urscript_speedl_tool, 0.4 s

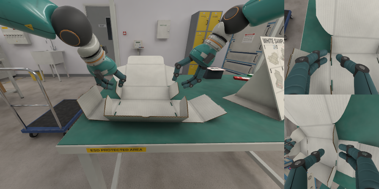R 159 135 410, -50 85 15, 86 50 7, 36, tips 0 -27 145, 12 26 147, -12 26 147. L -111 150 403, 14 77 62, 99 -11 -9, 21, tips 0 20 146, 12 -19 146, -12 -19 147. Base. Head 0 26. Camera 240, 0 43 90, 100 0 0

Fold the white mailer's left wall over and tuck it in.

speedl(in_tool([0.008, 0.022, 0.037, 0.00, 0.00, 0.00]), a=5) # right
rq_move(182) # right
set_thumb([0.000, 0.000, 0.000]) # right
set_index([0.000, 0.000, 0.000]) # right
set_middle([0.000, 0.000, 0.000]) # right
speedl(in_tool([-0.001, 0.002, 0.049, -0.03, 0.00, 0.00]), a=5) # left
rq_move(210) # left
set_thumb([0.000, 0.000, 0.000]) # left
set_index([0.000, 0.000, 0.000]) # left
set_middle([0.000, 0.000, 0.000]) # left
set_base([0.000, 0.000, 0.000])
set_head([0.00, 0.00])
